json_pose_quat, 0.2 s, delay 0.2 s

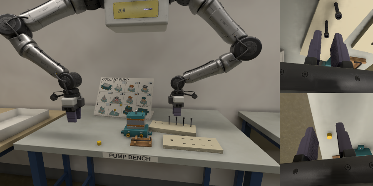R 219 -272 990, 0 0 -100, -100 -8 0, 34. L 12 215 959, 0 0 -100, 100 7 0, 20. Base. Camera 817 111 1240, -97 -13 -21, -13 99 -1
{"right": {"position": [0.219, -0.272, 0.990], "rotation": [0.000, 0.736, -0.677, 0.000], "gripper": 0.034}, "left": {"position": [0.012, 0.215, 0.959], "rotation": [0.001, 0.681, 0.733, 0.000], "gripper": 0.020}, "base": [0.000, 0.000, 0.000]}

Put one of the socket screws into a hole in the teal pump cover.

{"left": {"position": [0.012, 0.216, 0.946]}}
